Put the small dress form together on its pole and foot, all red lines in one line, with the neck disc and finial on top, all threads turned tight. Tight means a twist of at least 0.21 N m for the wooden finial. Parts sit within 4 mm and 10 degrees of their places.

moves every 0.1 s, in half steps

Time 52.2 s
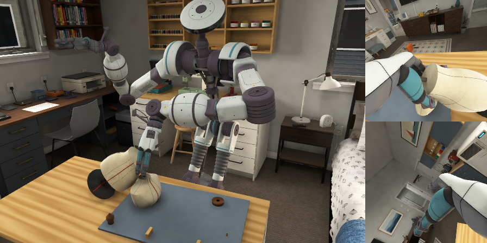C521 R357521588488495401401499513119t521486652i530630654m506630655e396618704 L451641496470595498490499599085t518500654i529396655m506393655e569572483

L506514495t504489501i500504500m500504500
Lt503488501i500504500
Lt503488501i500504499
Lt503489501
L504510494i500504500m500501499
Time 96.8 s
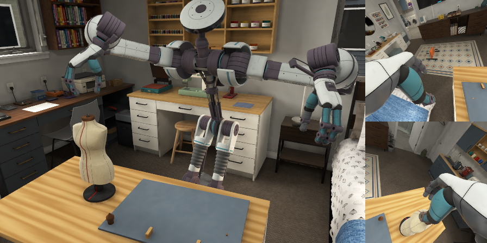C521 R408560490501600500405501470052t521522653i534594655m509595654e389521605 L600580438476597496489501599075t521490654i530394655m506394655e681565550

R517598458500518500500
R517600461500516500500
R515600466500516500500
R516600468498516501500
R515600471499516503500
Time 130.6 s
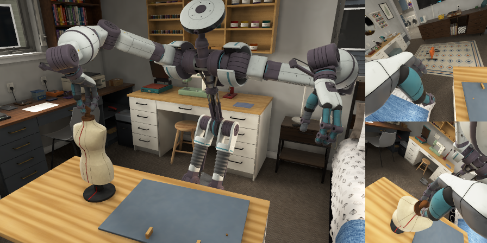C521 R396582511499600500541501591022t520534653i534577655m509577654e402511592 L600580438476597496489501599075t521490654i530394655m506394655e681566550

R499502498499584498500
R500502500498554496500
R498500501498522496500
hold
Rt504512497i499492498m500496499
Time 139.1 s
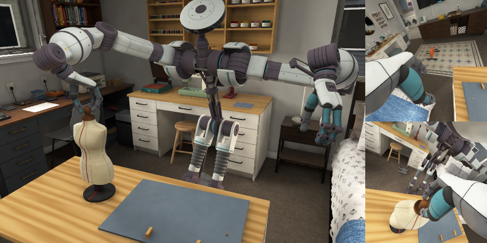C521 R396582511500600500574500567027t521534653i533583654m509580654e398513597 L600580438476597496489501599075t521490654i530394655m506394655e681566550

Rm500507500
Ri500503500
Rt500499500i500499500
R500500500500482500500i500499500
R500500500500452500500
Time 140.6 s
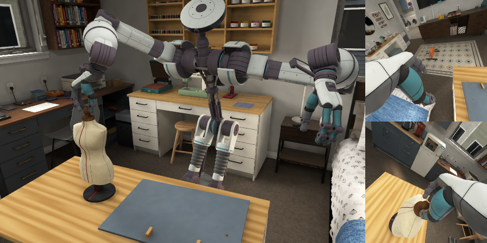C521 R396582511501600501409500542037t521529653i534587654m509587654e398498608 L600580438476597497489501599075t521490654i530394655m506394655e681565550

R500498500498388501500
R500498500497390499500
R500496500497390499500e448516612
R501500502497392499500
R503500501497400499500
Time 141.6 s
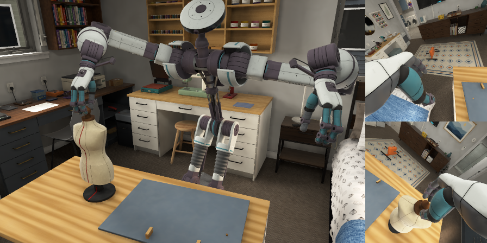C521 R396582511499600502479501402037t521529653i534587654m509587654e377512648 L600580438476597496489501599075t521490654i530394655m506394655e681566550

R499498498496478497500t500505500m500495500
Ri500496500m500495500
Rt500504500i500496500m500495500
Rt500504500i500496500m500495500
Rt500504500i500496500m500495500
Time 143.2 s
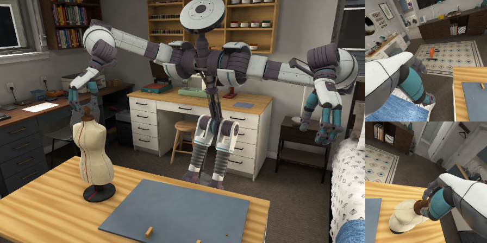C521 R396582511502600500415501448022t521536653i533580654m509578654e381508637 L600580438476597496489501599075t521490654i530394655m506394655e681566550

R501500497501608502500e546466398
R502500499501610502500
R500500500503610501500
R500500500503612501500e552498392
R500500500503612501500e562484399
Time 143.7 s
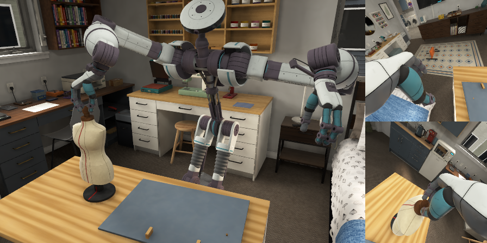C521 R396582511501600498411502546022t521536653i533580654m509578654e393504611 L600580438476597496488501599075t521490654i530394655m506394655e681566550

R502500499504610500500e563486409
R502500499503610501500e548508421
R502500499502612499500
R500500500502612499500e515538457
R498500501502610499500e509532469
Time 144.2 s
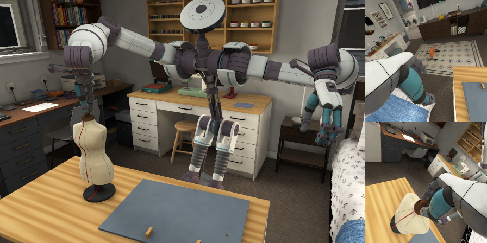C521 R396582511499600499495501600022t521536653i533580654m509578654e403507594 L600580438476597496489501599075t521490654i530394655m506394655e681566550

R500500500501610497500
R501500502499610498500
R499502503499598498500e476516519
R498500501499578498500
R500500500499548498500
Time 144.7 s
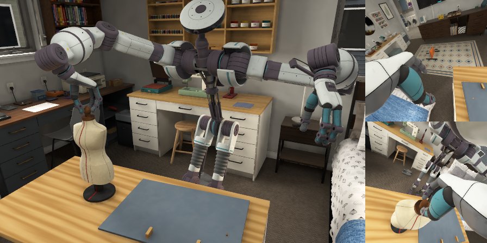C521 R396582511498600500572501569022t521536653i533580654m509578654e399512595 L600580438476597496489501599075t521490654i530394655m506394655e681566550

hold
hold
R500500500499500498500
R500500500
Rt501511497i499495499m500495498
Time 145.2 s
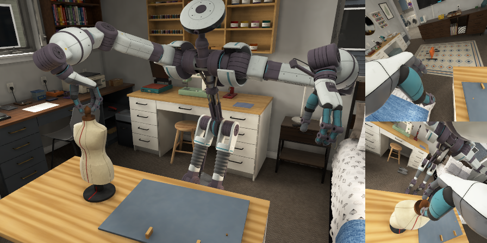C521 R397582511500600500574500567022t521536653i533580654m509578654e398513596 L600580438476597497489501599075t521490654i530394655m506394655e681566550

Rt500504499i500498500m500498499
Rt500499500i500501500m500501500
hold
Ri500501500m500501500
Rt500499500i500501500m500501500
Rt500497500i500503500m500503500
Rt500494500i500506500m500508500
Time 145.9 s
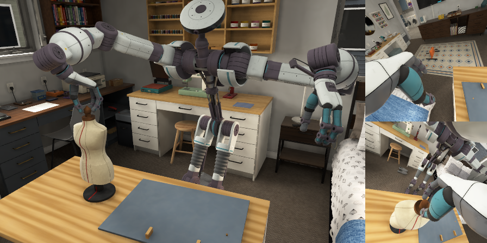C521 R396582511500600500574500567030t521532653i534583654m509582654e398513596 L600580438476597496489501599075t521490654i530394655m506394655e681566550

Rt500496500m500506500
hold
R500500500500496500500i500500501
R500500500500474500500i500499500
R500500500500444500500i500499500
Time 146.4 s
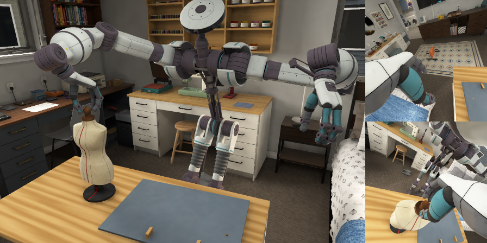C521 R396582511500600499564500576037t521529653i534587655m509587655e399513596 L600580438476597496489501599075t521490654i530394655m506394655e681566550

R501500497501416502500e528488471
R501500497501398502500
R502498499502390504500e518470496
R501500502502390504500e511460513
R499498503502390504500
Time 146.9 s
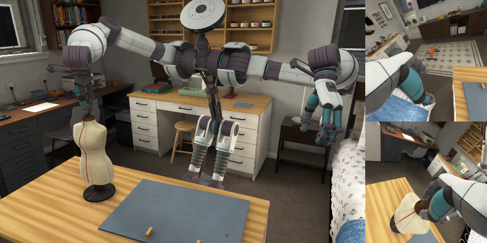C521 R396582511501600499475501597037t521529653i534587654m509587655e404507593 L600580438476597497489501599075t521490654i530394655m506394655e681566550

R499500503501388502500
R500498500501388502500e483456557
R500500500499390503500
R500498500499390503500
R501504502500388500500
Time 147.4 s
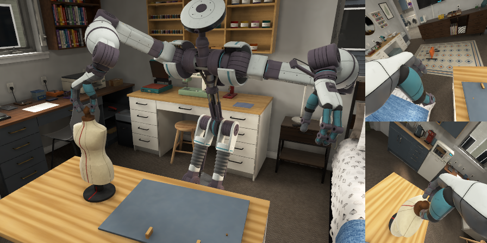C521 R396583511501600501404500527037t521529653i534587654m509587655e397498609 L600580438476597497489501599075t521490654i530394655m506394655e681565550

R500498500498388501500e452494603
R500500500498388501500
R503502501497390499500
R502496499497394499500e450534607
R499500503497402499500
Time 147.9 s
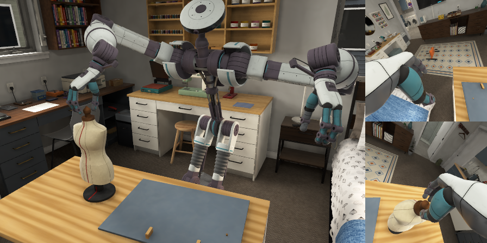C521 R396582511499600502426501433037t521529653i534587654m509587655e384501635 L600580438476597496489501599075t521490654i530394655m506394655e681566550

R500500500496412497500
R500502500498418496500e472544556
R500502500499424498500
R500498500497432499500t500502500i500499500m500498500
R500498500496458497500t500505500i500495500m500495500
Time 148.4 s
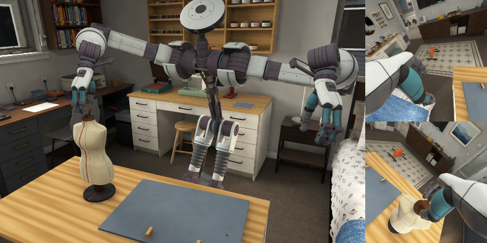C521 R396582511499600501486500401035t521530653i534586654m509586655e377512648 L600580438476597496489501599075t521490654i530394655m506394655e681566550

R499500498498486496500m500495500
Rt500504500i500495500m500495500
Rt500504500i500495500m500495500
Rt500501500i500495500m500495500
Rt500499500i499500500m500495500
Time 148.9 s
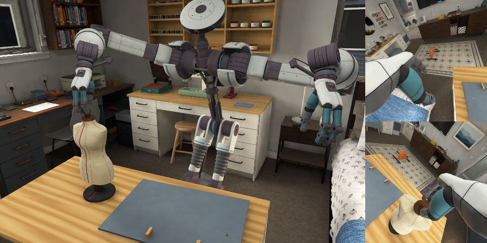C521 R396582511500600500488500401025t521533654i534579655m509578655e376514649 L600580438476597496489501599075t521490654i530394655m506394655e681566550

Rt501510498i499496499m500496498
Rt502522494i499492497m500493496
Rt502523494i499491497
R500500500500504500500t502519495
R500500500500528500500t502519495i499490498m499491497
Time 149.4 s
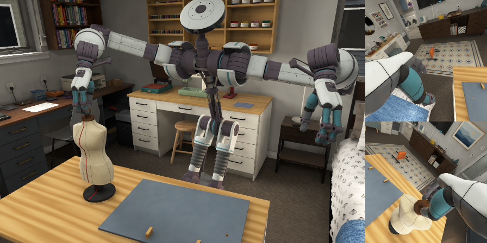C521 R396582511500600500484500401022t521536653i534579654m509578654e376514649 L600580438476597496489501599075t521490654i530394655m506394655e681566550

R501500502500556500500t502520494i498489497
R503500501500574500500t503521494m499490496e509486469
R502500499500584500500t503524492i498487496m499489495e510496451
R498500496501592502500t504527492i498486496m500488495
R498500496501600502500t504526491
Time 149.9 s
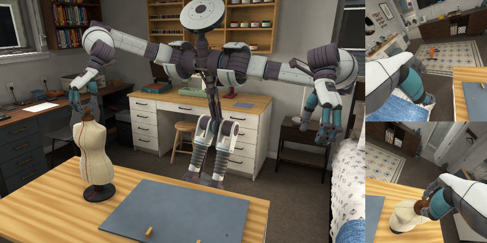C521 R396583511502600500421501439021t521536653i534579655m509578654e379509639 L600580438476597496489501599075t521490654i530394655m506394655e681566550

R499500498501606502500e544462399
R502500499501612502500
R502500499503614501500e555480384
R500500500503614501500
R500500500504614500500e560488395
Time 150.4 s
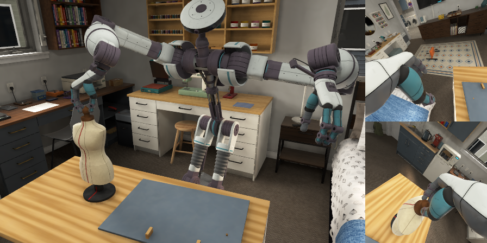C521 R396583511501600498407502537021t521536653i534579655m509578654e391504613 L600580438476597497488501599075t521490654i530394655m506394655e681565550

R502500499504614500500e562490403
R502500499503614501500
R503500501503614501500
R500500500502614499500e521536447
R500500500501614497500e519522462
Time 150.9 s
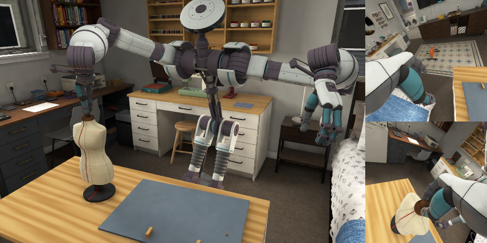C521 R396583511499600499488501599021t520536653i534578655m509578654e402508594 L600580438476597496488501599075t521490654i530394655m506394655e681566550

R500500500501610497500
R503500501501598497500e494522496
R500500500499582498500t507527491
R500500500499568498500
R500500500499554498500t510527492
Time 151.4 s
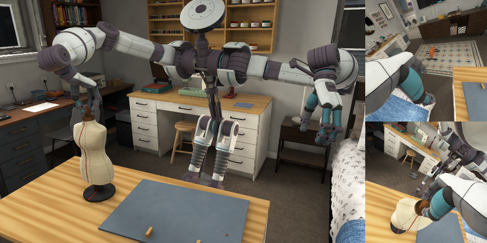C521 R396583511499600501561500579021t516536653i534577654m510578654e401512593 L600580438476597496489501599075t521490654i530394655m506394655e681566550

R500500500497542499500
R502500499497530499500
R502500499499516498500t512527492i498489496m498487495e486512513
R500500500499506498500
Rt513528491
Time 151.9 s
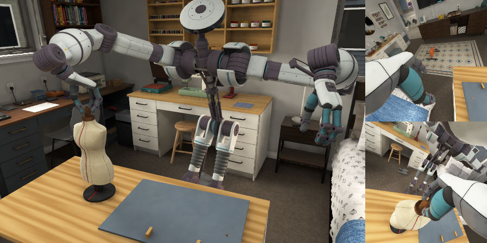C521 R396583511500600500574500568020t516537653i534577654m508578654e398515596 L600580438476597496489501599075t521490654i530394655m506394655e681566550

hold
R501500502500496500500
R501500502500476500500t514527491i497488496
R500500500500460500500
R499500498500456500500
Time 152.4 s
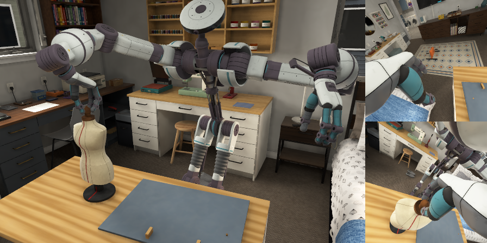C521 R396583511500600500558500582020t522537653i534579655m508576654e399515594 L600580438476597496488501599075t521490654i530394655m506394655e681566550

R500500500500462500500t506518495i498490497m500493497
R498500501500480500500t498504499i500497499m500499499
R498500501t495500500i500499500m500502500
Rt495499500m500502500
Ri500500499m500502500
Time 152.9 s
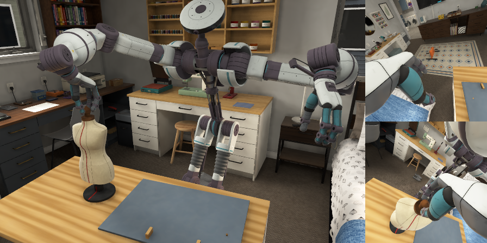C521 R396582511500600500547500588024t520534653i535580655m508578654e400514593 L600580438476597496489501599075t521490654i530394655m506394655e681566550

Rt499500499i500500499
Rt499497499i500503500m500504500
Rt500493499i499508500m500509500
Rt501491500i499510500m501511500
hold
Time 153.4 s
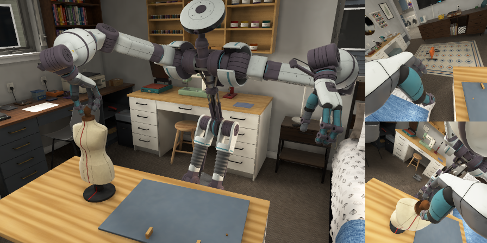C521 R396583511500600500547500588042t520526653i534589654m508589654e400514593 L600580438476597496489501599075t521490654i530394655m506394655e681566550

hold
Rt501500500
R500494500
R500476500e511478499
R497456508498500501500t500497500i500503500m500503500e511460513
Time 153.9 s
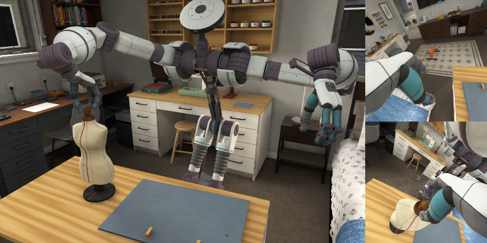C521 R396579511500600500547500588045t521525653i534591654m509591654e401513593 L600580438476597496489501599075t521490654i530394655m506394655e681566550

R494442529493506503500t500493500i500506500m500507500e491448542
R487444555489514505500t500490500i500509500m500509500
R476462578485520505500t501489500i500510500m500510500
R469480593482524504500t501489500i500511500m500511500
R468496598480526505500
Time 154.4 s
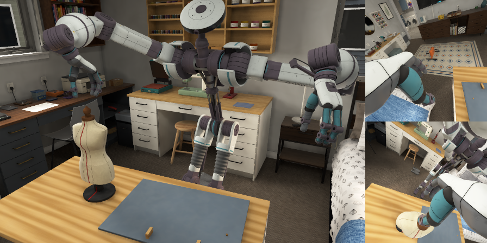C521 R390569528493599487560514579075t522511653i534606654m509606654e392500616 L600580438476597496489501599075t521490654i530394655m506394655e681566550

R471500596480526505500e454484643
R475500595480524505500e464488642
R478498591482524504500
R479500581486520503500e470524617
R481498562487516502500e473538595
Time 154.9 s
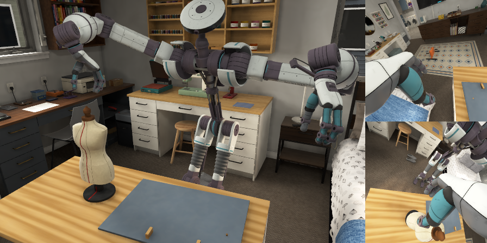C521 R383568551484595473574530561079t522508653i534608654m509608654e381500653 L600580438476597496489501599075t521490654i530394655m506394655e681566550

R485502543491512500500e481532567
R491504527496508500500
R496498511
hold
R502500499500500500500
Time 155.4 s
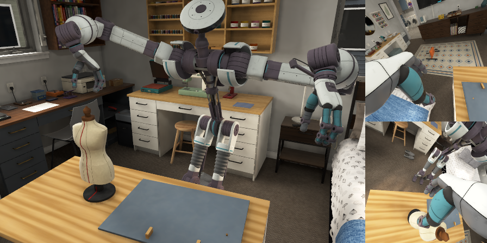C521 R381569556482594471576532556079t522508653i534608654m509608654e379504663 L600580438476597497488501599075t521490654i530394655m506394655e681566550

hold
hold
R500500500
hold
hold
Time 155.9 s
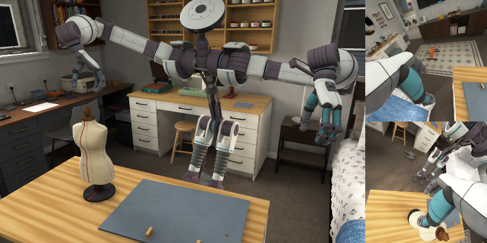C521 R381569556482594470577532556079t522508653i534608654m509608654e379504663 L600580438476597496489501599075t521490654i530394655m506394655e681566550

hold
hold
hold
hold
hold
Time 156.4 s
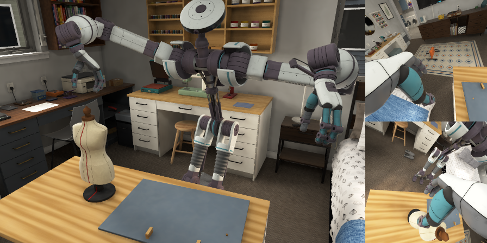C521 R381569556482594470577532556079t522508653i534608654m509608654e379504663 L600580438476597496489501599075t521490654i530394655m506394655e681566550

hold
hold
hold
hold
hold
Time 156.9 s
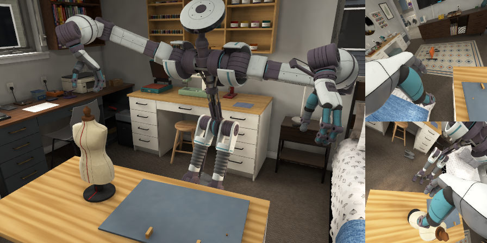C521 R381569556482594470577532556079t522508653i534608654m509608654e379504663 L600580438476597496489501599075t521490654i530394655m506394655e681566550

done
